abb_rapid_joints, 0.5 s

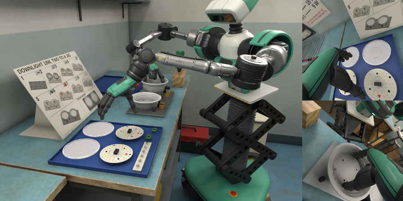R joints 125 59 -117 100 -45 89 69, 431 -228 863, 2 3 -100, -81 59 0, 83, tips 16 10 127, 22 110 123, 4 108 126, -10 40 66, -21 39 59. L joints 98 33 -76 67 65 -66 28, 727 173 899, -1 0 -100, -99 13 1, 96, tips 15 12 123, 21 -106 124, 4 -106 125, -13 -107 122, -28 -104 102. Torso joints 159. Base. Camera 906 897 1229, -36 -86 -36, -92 38 0
T_ROB_R: MoveAbsJ [124.5,58.6,-117.4,99.6,-44.9,89.2,69.0], vmax, fine, tool0;
T_ROB_R: g_MoveTo 83.5;
T_ROB_R: Set_thumb [16.3,10.3,126.7];
T_ROB_R: Set_index [21.7,109.5,122.7];
T_ROB_R: Set_middle [4.3,108.0,126.1];
T_ROB_R: Set_ring [-9.8,40.0,65.8];
T_ROB_R: Set_little [-21.4,39.2,59.5];
T_ROB_L: MoveAbsJ [98.4,32.7,-75.8,67.0,65.1,-65.5,27.8], vmax, fine, tool0;
T_ROB_L: g_MoveTo 96.0;
T_ROB_L: Set_thumb [15.0,12.0,123.1];
T_ROB_L: Set_index [21.1,-105.7,124.2];
T_ROB_L: Set_middle [4.0,-106.2,125.3];
T_ROB_L: Set_ring [-12.5,-106.9,121.5];
T_ROB_L: Set_little [-28.1,-104.4,102.2];
Set_torso [159.1];
Set_base [0.0,0.0,0.0];

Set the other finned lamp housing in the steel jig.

T_ROB_R: MoveAbsJ [120.0,58.8,-118.0,98.3,-45.6,85.9,65.4], vmax, fine, tool0;
T_ROB_R: g_MoveTo 95.8;
T_ROB_R: Set_thumb [17.1,-11.4,123.1];
T_ROB_R: Set_index [21.9,117.1,119.0];
T_ROB_R: Set_middle [3.0,125.2,120.2];
T_ROB_R: Set_ring [-9.8,40.0,66.0];
T_ROB_R: Set_little [-21.0,39.3,59.3];
T_ROB_L: MoveAbsJ [98.4,32.8,-75.8,67.1,65.1,-65.5,27.9], vmax, fine, tool0;
Set_base [0.1,-0.2,0.0];
